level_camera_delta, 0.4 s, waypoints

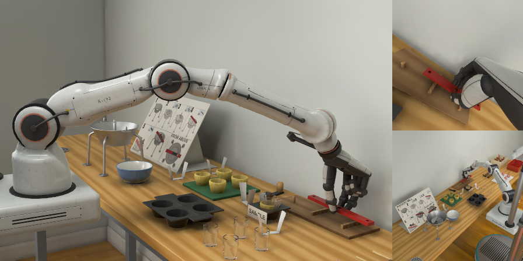R 430 520 1465, 0 100 0, 84 0 54, 21, tips 22 45 176, 34 87 178, 9 87 178, -14 57 89, -30 56 80. Base. Camera 576, 0 20 98, 100 -2 0

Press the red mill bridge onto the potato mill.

R500448501500500500485t501518495i499492498m500490496r500501495l500501496 B500500500
